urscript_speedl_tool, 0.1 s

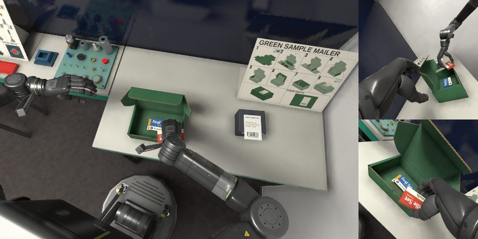R -44 797 216, 0 100 0, -8 0 100, 47, tips 15 14 125, 22 76 126, 4 76 126, -12 76 122, -27 90 109. L -349 680 332, 70 72 -1, -72 70 -6, 76, tips 14 -1 124, 21 -91 125, 3 -92 125, -12 -92 122, -27 -94 107. Base. Camera 1715, 0 94 34, 100 0 0

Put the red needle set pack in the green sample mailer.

speedl(in_tool([0.154, 0.149, 0.063, -0.07, 0.02, 0.52]), a=5) # right
rq_move(170) # right
set_thumb([0.000, 0.000, 0.000]) # right
set_index([0.000, 0.000, 0.000]) # right
set_middle([0.000, 0.000, 0.000]) # right
set_ring([0.000, 0.000, 0.000]) # right
set_little([0.000, 0.000, 0.000]) # right
speedl(in_tool([-0.026, -0.028, 0.029, -0.04, 0.02, 0.05]), a=5) # left
rq_move(53) # left
set_thumb([0.000, 0.000, 0.000]) # left
set_index([0.000, 0.000, 0.000]) # left
set_middle([0.000, 0.000, 0.000]) # left
set_ring([0.000, 0.000, 0.000]) # left
set_little([0.000, 0.000, 0.000]) # left
set_base([0.000, 0.000, 0.00])
